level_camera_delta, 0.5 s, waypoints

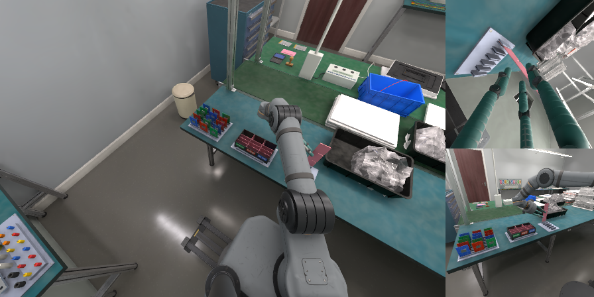R 421 708 424, 72 49 -48, 56 0 83, 40. Base. Camera 1584, 0 84 54, 100 0 0

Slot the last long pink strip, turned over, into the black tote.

R499502501495500492500 B500500500
